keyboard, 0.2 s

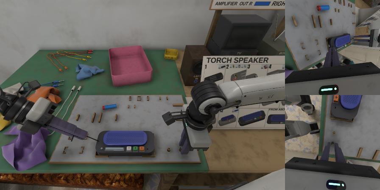R 149 487 219, 0 100 0, 0 0 100, 19. L -205 427 236, 68 73 1, 73 -68 0, 2. Base. Head -19 45. Camera 524, 0 71 71, 100 0 0

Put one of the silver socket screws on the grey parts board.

L> x2
